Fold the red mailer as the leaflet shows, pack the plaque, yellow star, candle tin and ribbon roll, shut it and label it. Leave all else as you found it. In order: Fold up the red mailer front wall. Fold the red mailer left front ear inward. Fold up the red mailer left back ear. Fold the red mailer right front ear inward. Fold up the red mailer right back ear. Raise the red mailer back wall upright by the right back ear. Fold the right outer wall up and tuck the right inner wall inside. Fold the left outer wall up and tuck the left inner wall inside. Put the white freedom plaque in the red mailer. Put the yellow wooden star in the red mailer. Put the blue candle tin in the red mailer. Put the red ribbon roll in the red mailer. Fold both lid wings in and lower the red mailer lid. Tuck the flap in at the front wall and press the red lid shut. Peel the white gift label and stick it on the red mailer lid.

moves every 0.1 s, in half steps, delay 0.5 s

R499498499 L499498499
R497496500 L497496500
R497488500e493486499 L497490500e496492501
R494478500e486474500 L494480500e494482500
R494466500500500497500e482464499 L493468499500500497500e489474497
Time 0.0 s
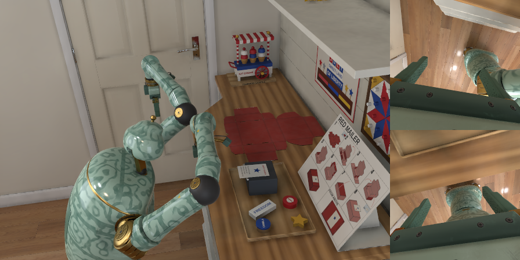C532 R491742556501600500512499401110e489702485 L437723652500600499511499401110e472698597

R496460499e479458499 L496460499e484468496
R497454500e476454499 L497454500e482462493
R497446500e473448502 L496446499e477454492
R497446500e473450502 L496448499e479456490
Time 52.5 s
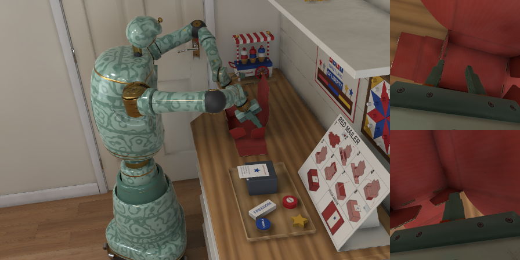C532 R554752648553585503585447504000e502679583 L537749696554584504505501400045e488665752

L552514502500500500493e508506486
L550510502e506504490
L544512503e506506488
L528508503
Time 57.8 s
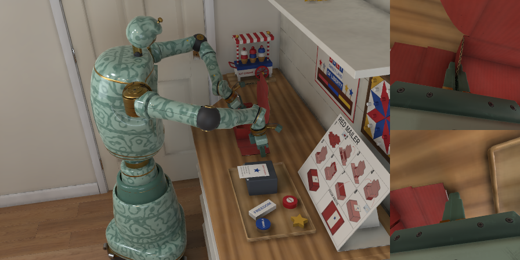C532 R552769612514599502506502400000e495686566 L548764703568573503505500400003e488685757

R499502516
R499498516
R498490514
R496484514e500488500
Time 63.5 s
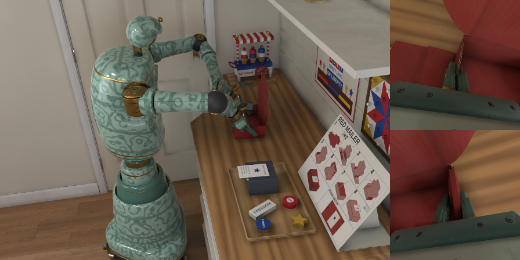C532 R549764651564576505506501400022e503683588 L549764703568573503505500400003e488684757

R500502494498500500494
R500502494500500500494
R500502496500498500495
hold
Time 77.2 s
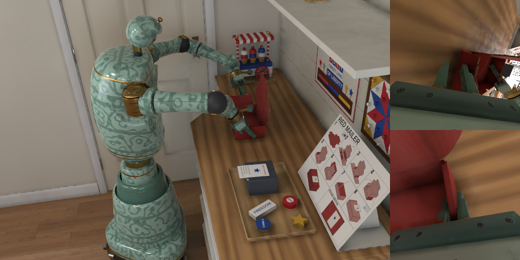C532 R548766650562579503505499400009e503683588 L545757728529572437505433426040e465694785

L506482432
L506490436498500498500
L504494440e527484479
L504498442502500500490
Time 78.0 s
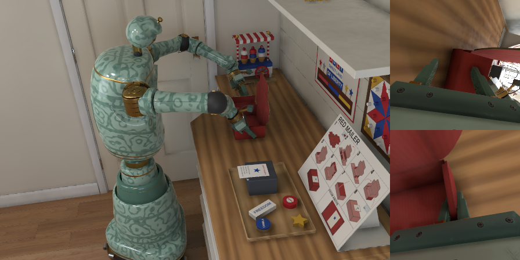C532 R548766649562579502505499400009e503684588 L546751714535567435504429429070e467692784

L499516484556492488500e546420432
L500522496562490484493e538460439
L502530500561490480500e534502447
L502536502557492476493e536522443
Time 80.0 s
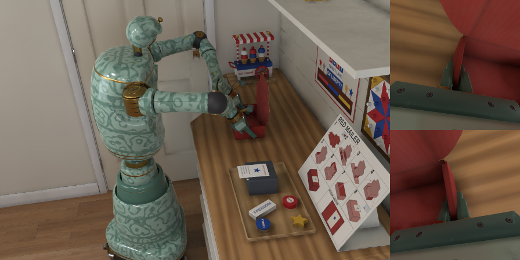C532 R548766649562579502505499400009e503684588 L546762703564577504506500400010e489680756

hold
hold
L500508498500498500505
L498516498
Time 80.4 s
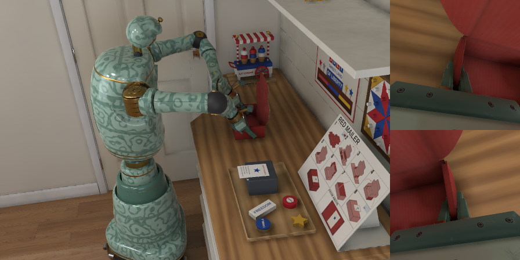C532 R548766649562579502505499400009e503684588 L546762703564577504506500400009e488680757

L498522498
L498528498e502528498
L498534498500500502505e500538502
L498536498e498540504
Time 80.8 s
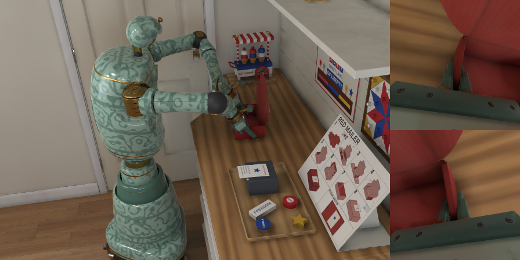C532 R548766649562579502505499400009e503684588 L546762703564577504506500400009e488680757

L500534500
hold
hold
L502528500502498494512
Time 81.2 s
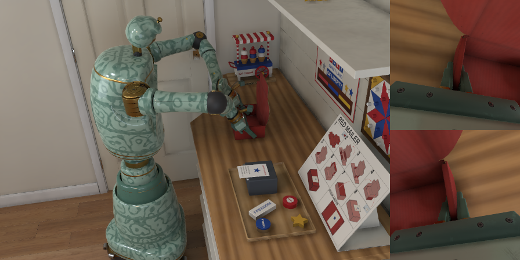C532 R548766649562579502505499400009e503684588 L546763703564577504506500400010e488682757

L502528500506498494500
L502526502510498494500
L502526502514498494500
L502526504514498494500
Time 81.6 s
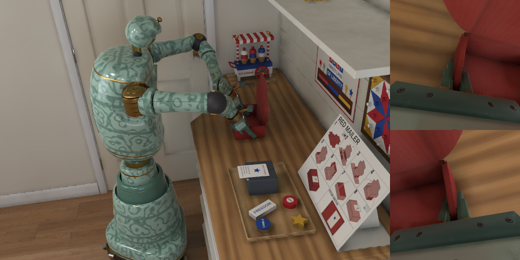C532 R548766649562579502505499400009e503684588 L546764703562578504506500400010e488684758

L502526502510498494500
hold
hold
R508504498502500492526 L504508500494496490513
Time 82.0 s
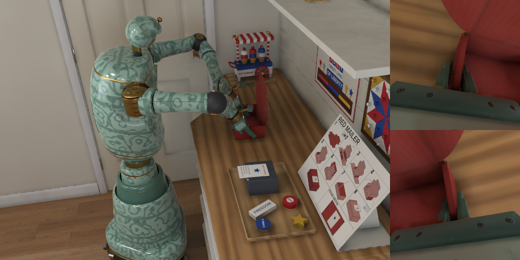C532 R548766649562579502505499400009e503684588 L546765703562579505505503400022e488684757

R506490494502498492500 L500488500486496490500
R488464492e495474482 L476454501490496490500
R460438493e493454482 L448420502498500492500
R440426494500500498500e489444478 L430404506506516502500
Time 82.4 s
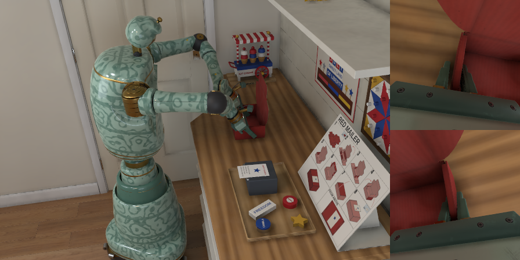C532 R548766649562579502505499400009e503684588 L546765704561579509504508400022e489683755

R434432494500500504535e487442480 L432410514510532512510
R432440490498500512500 L445428522515544522500
R424450486499500520500 L453444526517554525500
R417454483499500526500 L457446527517558527500
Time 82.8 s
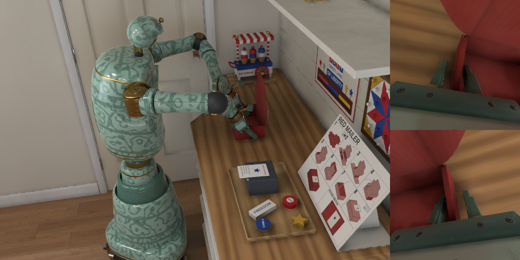C532 R547763649563578503506500400035e503681586 L544761703562578504506500400035e487682760

R415458481497500528500 L457446529517560527500
R431468484497500524500 L457446529517560527500
R452478490499500518500 L459448529517558525500
R476490495 L469460523515546522500
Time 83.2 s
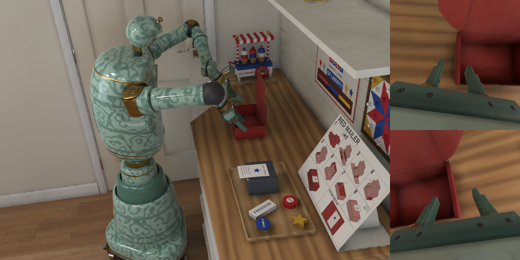C532 R534748647561579504506500400070e500669582 L530743706557582497485506401045e478667770

L476472515511532516500
L488484508504518510500
hold
hold
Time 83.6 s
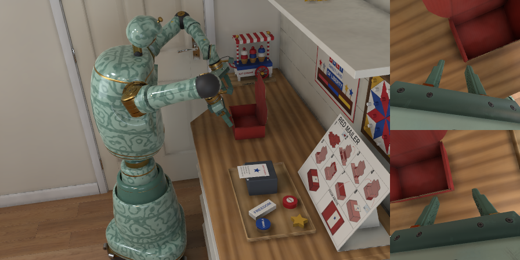C532 R518739643546589503506500400070e495659577 L521732712536592488444511418045e467659779

hold
hold
hold
L498500500
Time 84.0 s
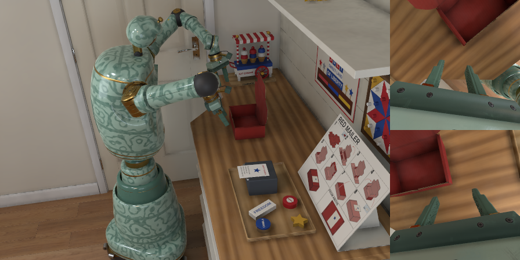C532 R515738643543590502506500400070e495657576 L516725715522597487424509436045e464656780

hold
L498498500
hold
L498500500
hold
B501496505
B502485519
B504470537
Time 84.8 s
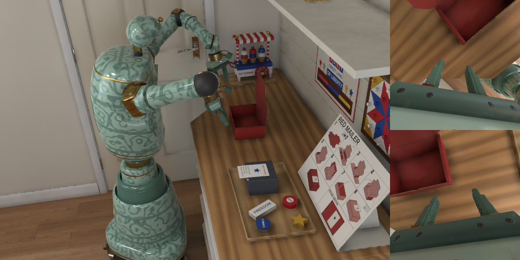C532 R515738643543590502506500400070e495657576 L516725716521597487424508436045e464656781

L500498494502500500500 B507459551
B508455556
B507458553
B505468541
B503483521
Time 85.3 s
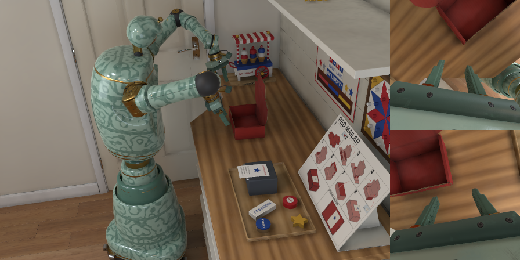C532 R516738643543590503508500400070e497657575 L515725716522597487425508434045e461656780

R497498504
hold
hold
hold
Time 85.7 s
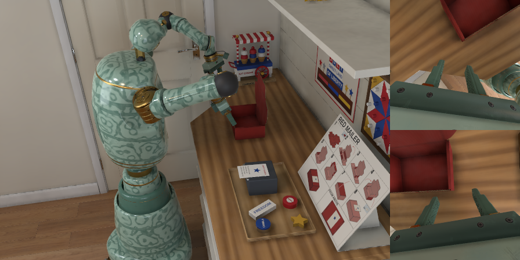C532 R522738643541590510523500403070e514657574 L510725715523597492436509424045e447656770

hold
hold
hold
R507500450499496506500
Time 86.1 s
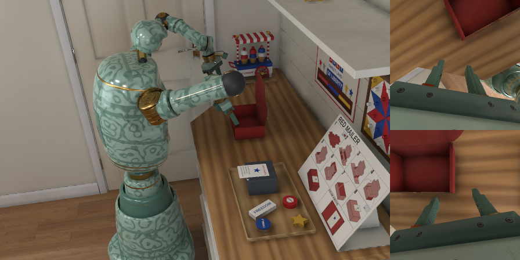C532 R524738644541591511527500404070e518657574 L509725715524597493439509421045e444656767

R516502401496490511500
R518504379495488513500
R516504381495488513500
R518504383493490515500
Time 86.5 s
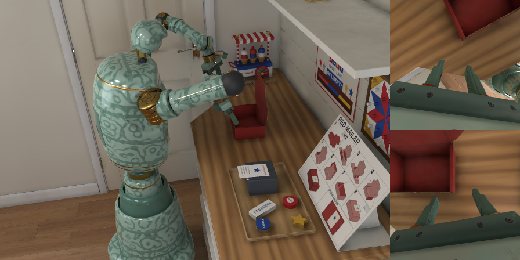C532 R524738644541590511527500404070e518657574 L509725715524597493439509421045e445656767

R518504381491490515490
R519504377491488515500
R519504377491488517500
R516504381491490517500
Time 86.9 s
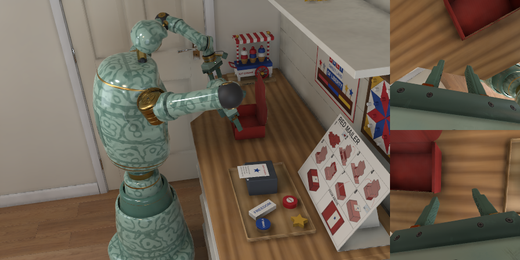C532 R526738627534593512532500405070e513661553 L509725715524597493439509421045e445656767

R516504379489490516500
R516502379488490518500
R517502377488490518500
R519504377487490518500
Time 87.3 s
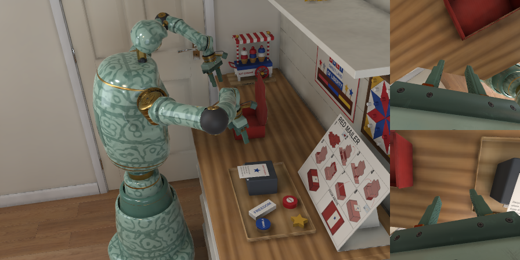C532 R530739602522597510540500409060e498670529 L509725715524597492439509421045e444656767

R517504377487490518500
R516502379487492518500
R517502377487492518500
R516502379485494517500
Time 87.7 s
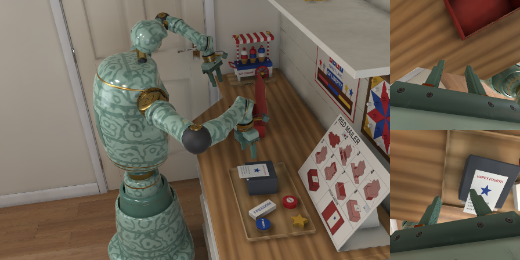C532 R533740577508600505548501412060e484678517 L509725715524597492439509421045e444656767

R516502381485496517500
R514500405487498514500
R510498433492498511500
R505498464495498505500
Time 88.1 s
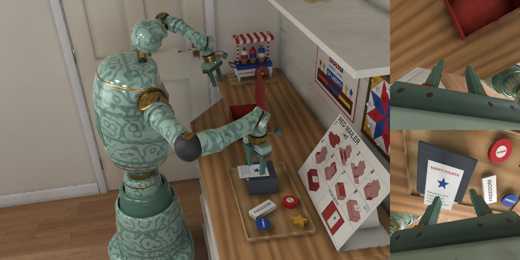C532 R537741551495600498554501416060e478682514 L509725715524597493439509421045e445656767

hold
hold
R500498500498500500500
R500504502
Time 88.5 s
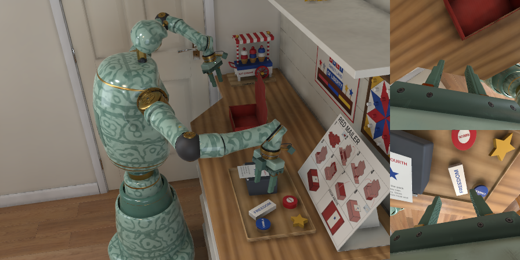C532 R540742528482598489556501417060e479682515 L509725715524597493439509421045e445656767

R493536503498498500500
R487570506
R485580505500498500500
R489572504
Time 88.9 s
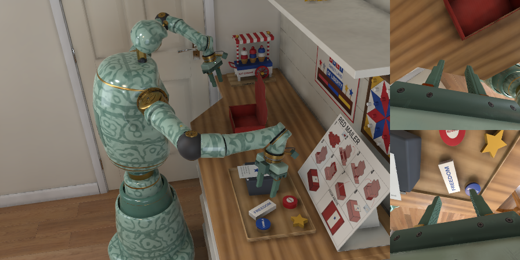C532 R540742523480597487557501418060e480681516 L509725715524597493439509421045e445656767

R494558501500498498500
R498548500
R500536500
R500524500
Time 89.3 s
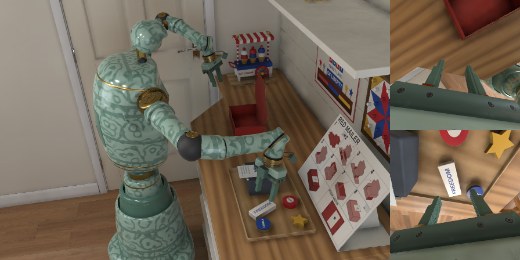C532 R539749524480597486558500418060e480682516 L509725715524597493439509421045e445656767

R500510502
hold
hold
R498500500500500500460
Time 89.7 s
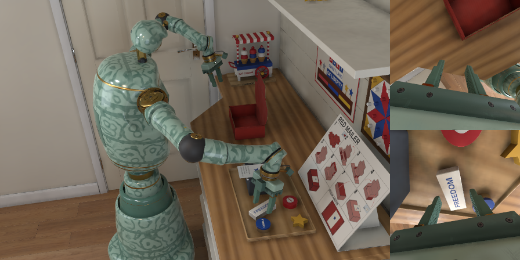C532 R537763524480597486559500419060e482684516 L509725715524597493439509421045e445656767

R498500500500500500460
R500498500500500500460
R500498500500500500490
R500498500500500500490
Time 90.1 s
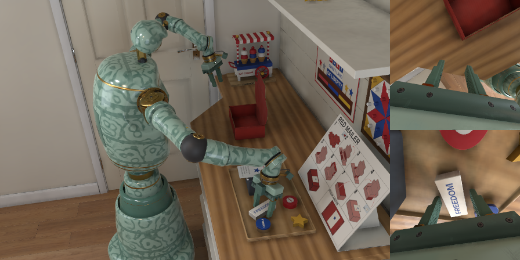C532 R537766524481597486559500419060e483685517 L509725715524597493439509421045e445656767

R498500500500500500490
hold
hold
R500498500
hold
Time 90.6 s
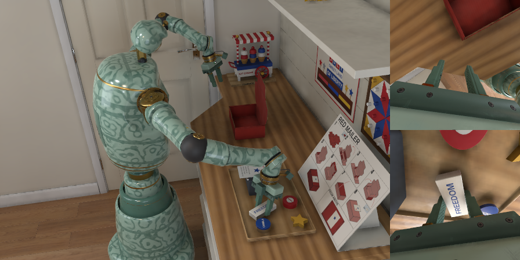C532 R537766524481597486559500419039e483685517 L509725715524597493439509421045e445656767

hold
R498456500
R498412500500498500500
R498388500500492500500
R497384508500484502500
R497398536500476502500
R497420571500472502500
R498452599498472502500
R497478615500474502500
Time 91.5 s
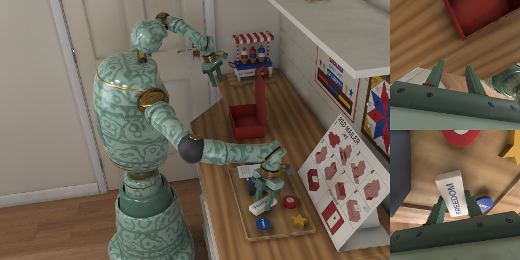C532 R538757524481597486559500419039e480684515 L509725715524597493439509421045e445656767

R496494621500474500500
R495498623502476500500e558474537
R497498624502476500500e563468546
R497498624502476500500e567472557
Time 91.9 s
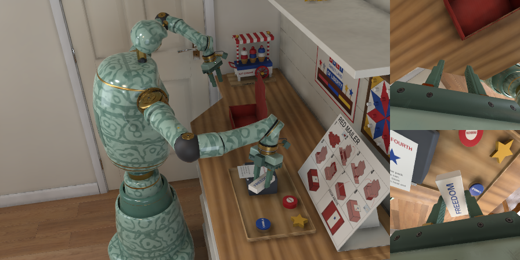C532 R538736532484597483571500429039e479682515 L509725715524597493439509421045e445656767

R495500625502476500500
R495498623502476500500
R495498623502476500500
R495498623502476500500
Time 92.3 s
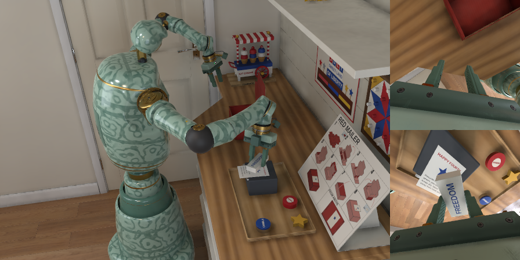C532 R537734557487597479583499444039e489677521 L509725715524597493439509421045e445656767

R496500623502476500500
R497500624502476500500
R497500626502476500500
R495500623502478498500
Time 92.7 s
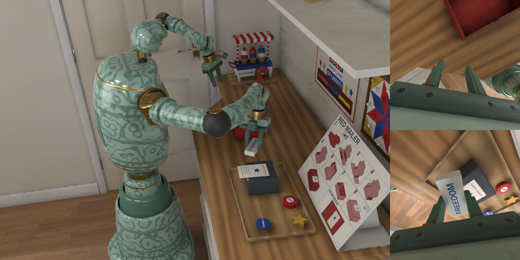C532 R537734582490597477591499459039e503672534 L509725715524597493439509421045e445656767

R496502623502480498500
R495508623502482500500
R495512623502484500500
R496516621502486498500
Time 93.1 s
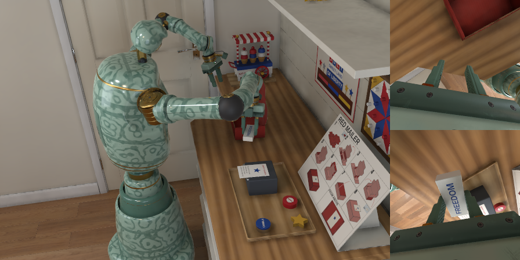C532 R537734608494597476597500476039e516669554 L509725715524597493439509421045e445656767

R496520619502488498500
R496524621500488500500
R498526622500490500500
R496530619502492498500
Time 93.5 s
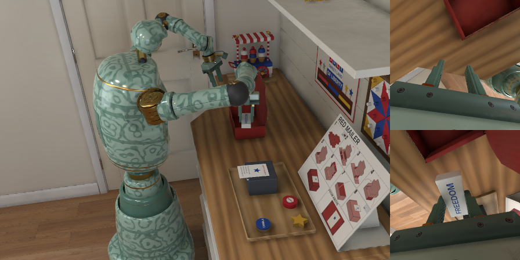C532 R536735634498597475600500491039e522669578 L509725715524597493439509421045e445656767

R496546599502492498500
R497566573502494498500
R499584540
R501586514
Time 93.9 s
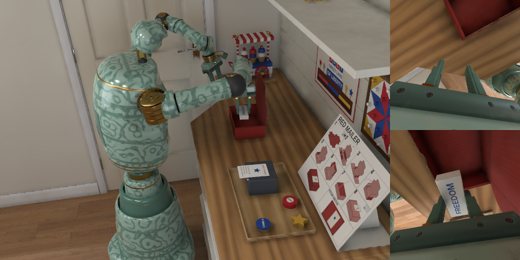C532 R536739660500597475600500500039e521673604 L509725715524597493439509421045e445656767

R502572502
R500548498
R498530500
R498520500500500498510
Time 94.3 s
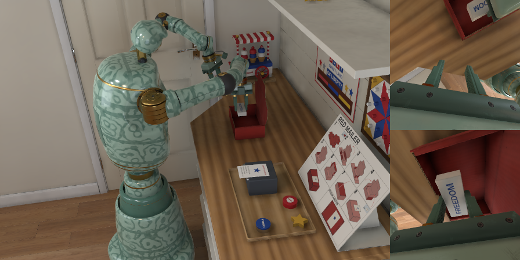C532 R535749681501597475600501505039e512684626 L509725715524597493439509421045e445656767

R500510500
R500502498500500500500
hold
hold
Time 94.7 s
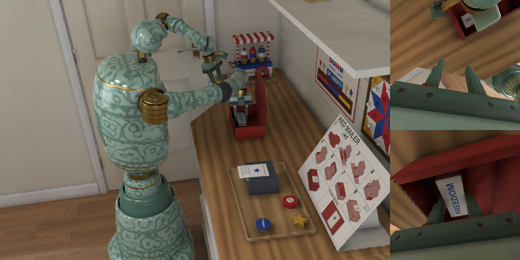C532 R535764682501597476600500506039e509694630 L509725715524597493439509421045e445656767

hold
hold
hold
hold
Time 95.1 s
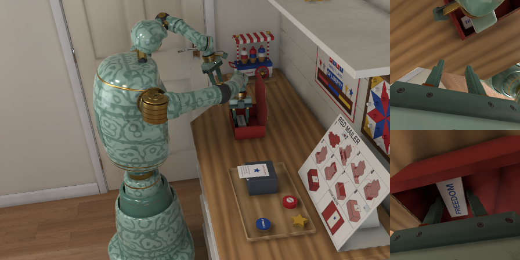C532 R535767682502597476600500506049e509696630 L509725715524597493439509421045e445656767

R498498498
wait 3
R498454502500498500500
R498408502500496500500
R500382500500490500500
R501380496500484500500
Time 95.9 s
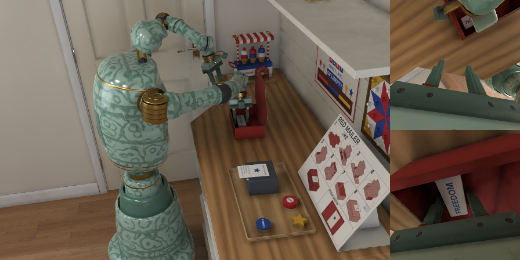C532 R535767682502597476600500506049e509695630 L509725715524597493439509421045e445656767

R502378488500478500500
R505384472500474500500e514424466
R511408441500470500500
R517436408500468500522
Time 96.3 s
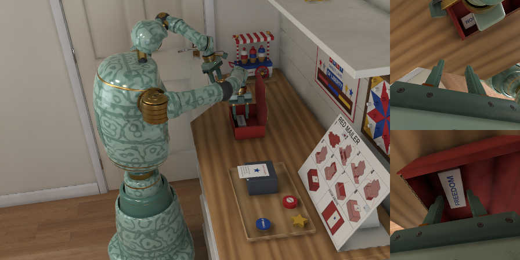C532 R535757683502597476600499507049e511690628 L509725715524597493439509421045e445656767

R523466384500472500500
R525486376500474500500
R523496378498476500500
R523498376498476500500
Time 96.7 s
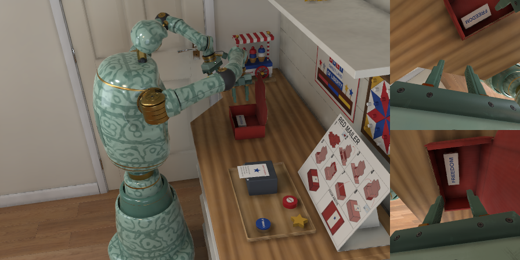C532 R536732680506597477598499522049e514675623 L509725715524597492439509421045e445656767

R525500376498476500500
R525500375498476500500
R525500376498476500500
R523500376498476500500
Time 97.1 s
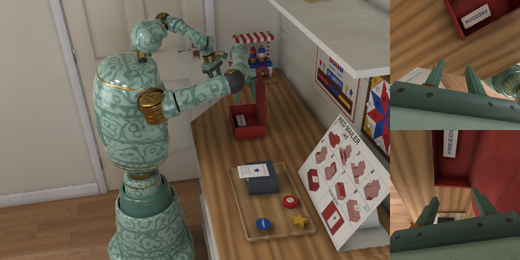C532 R540724658511597479591499542071e521669598 L509725715524597492439509421045e445656767

R523500374498476500500e462536387
R523500376498476500500
R523500376498476500500
R525500376498476500500
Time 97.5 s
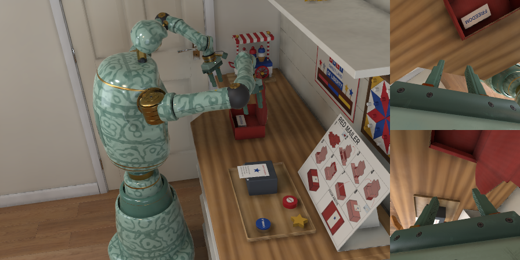C532 R546724632515597481582499558071e522672572 L509725715524597492439509421045e444656767

R524500380498476500500
R523500378498476498500
R522502380500478498500
R522504380500480498500
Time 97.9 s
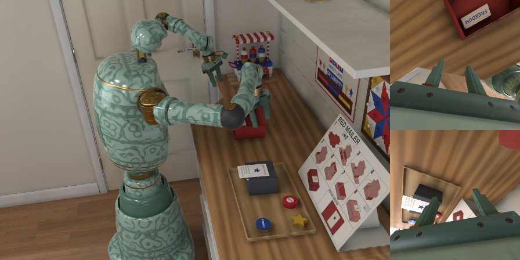C532 R550724606518597484570499572071e514678548 L509725715524597492439509421045e444656767

R524512380498482500500
R524520380498484500500
R522526382498486498500
R521532384498488498500
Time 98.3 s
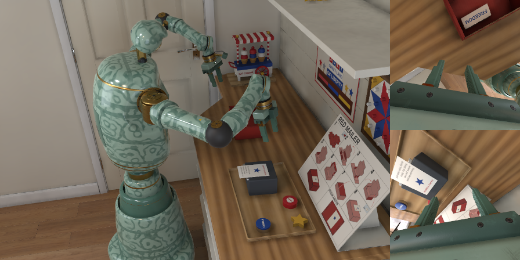C532 R556724580520597487556500583071e501683530 L509725715524597492439509421045e444656767

R521536384498490498500
R521538386498490498500
R521536386498490498500
R522536390498492498500
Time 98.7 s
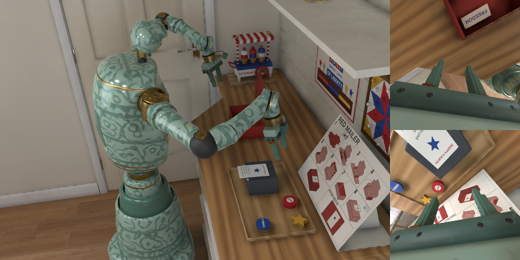C532 R561727554521597490544500590071e489685521 L509725715524597492439509421045e444656767

R516530412498494500500
R511520441500496500500
R507510473
R503502492498498498500
